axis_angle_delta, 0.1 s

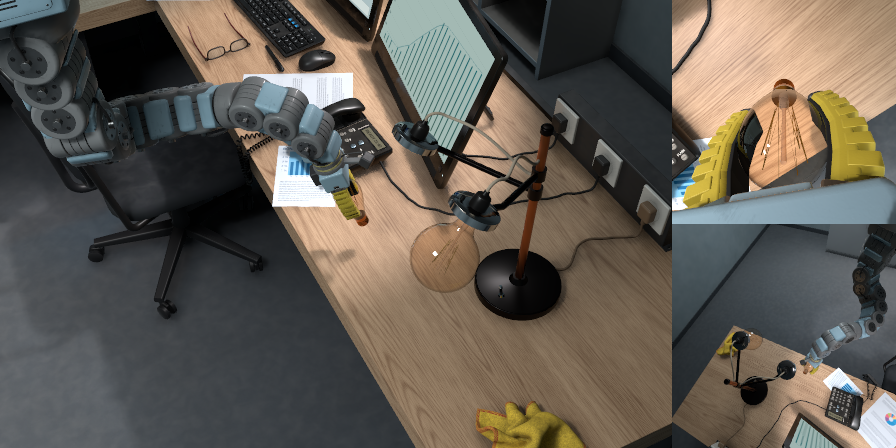R 626 -93 127, 33 -11 -94, -38 -92 -2, 50. Base. Camera 58 -1334 1541, 27 62 -73, 91 -42 -3

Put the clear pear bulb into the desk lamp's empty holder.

position: -0.5 0.3 0.9; rotation: -0.44 -0.89 0.05 9.4; gripper: 4.1
base: 0.0 0.0 0.0
